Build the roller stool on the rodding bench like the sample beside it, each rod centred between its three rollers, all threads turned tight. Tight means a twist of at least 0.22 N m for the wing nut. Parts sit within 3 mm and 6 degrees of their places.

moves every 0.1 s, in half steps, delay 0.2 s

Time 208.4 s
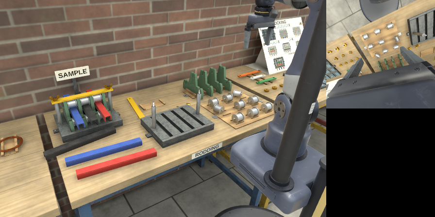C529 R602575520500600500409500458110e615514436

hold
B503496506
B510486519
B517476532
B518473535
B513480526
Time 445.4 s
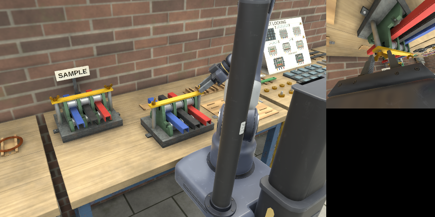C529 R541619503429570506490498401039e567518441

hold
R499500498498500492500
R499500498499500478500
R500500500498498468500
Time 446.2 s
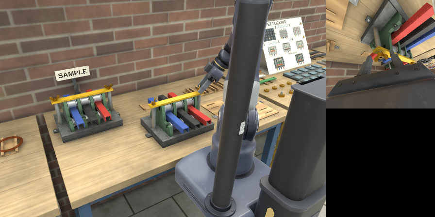C529 R541620503447585504490498400052e563516436

R502502499498500466500
R500500500498498466500
R501500502498498466500
R501500502498500466500
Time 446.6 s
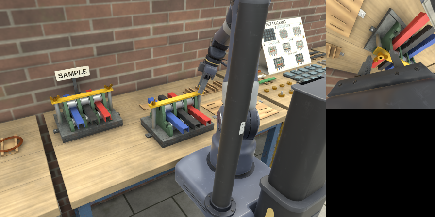C529 R541620503472596501490499400052e559515432

R502502499498500466500
R502502499496500473500
R500500500499500487500
hold
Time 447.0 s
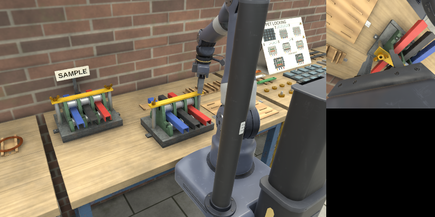C529 R541621503499600500491499400052e556516433

hold
hold
R480498509
R463498519
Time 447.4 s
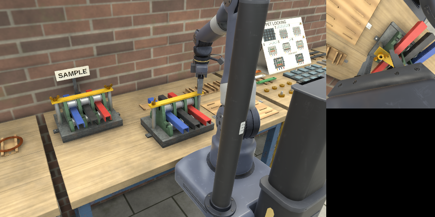C529 R541621503500600500491500400052e556516433

R469500534
R490500546
R506500548
R520500539
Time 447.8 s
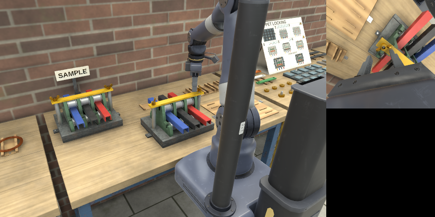C529 R535621509500600499491500400052e554517437

R532498523
R538498507
R542498496
R544498491
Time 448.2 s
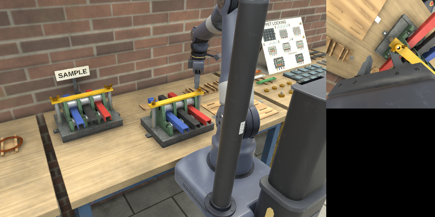C529 R541621516500600499491499400052e554519444

R533500476
R517500461
R499500454
R485500458
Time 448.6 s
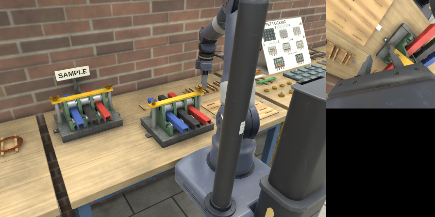C529 R547621511500600500491500400052e557517439

R471500471
R463500491
R457500502
R458498508
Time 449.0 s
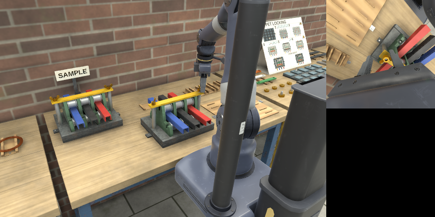C529 R543621505500600500491500400052e556516435

R469498523
R484500538
R500500544
R517498541
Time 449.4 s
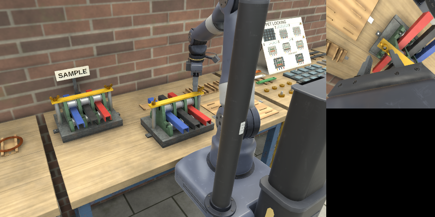C529 R536621509500600499491499400053e554517438

R531498525
R541500508
R544500495
R543500489
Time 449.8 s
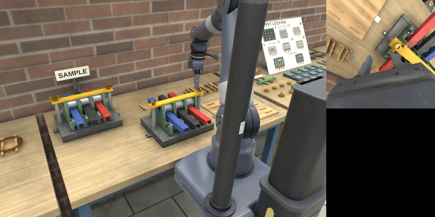C529 R541621516500600499491499400053e554519444

R533500476
R518500463
R500500456
R484500457
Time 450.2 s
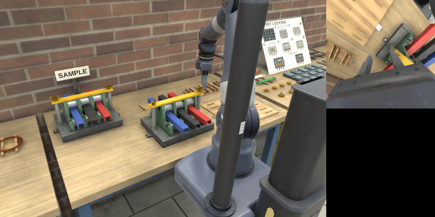C529 R547621512500600500491500400052e556518441

R471498471
R462498489
R457500502
R458500508
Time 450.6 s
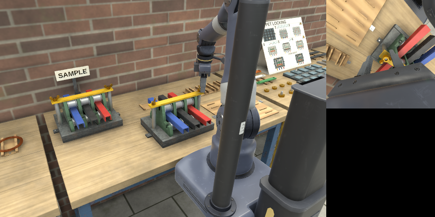C529 R542621505500600500491500400052e556516435

R469500523
R484498538
R500498544
R517500541
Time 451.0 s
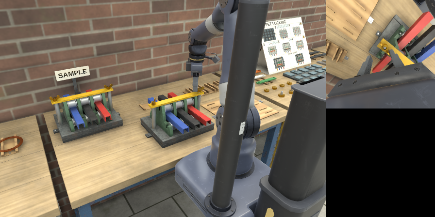C529 R535621510500600499491499400053e553517440

R531500525
R541500508
R545498497
R544498491
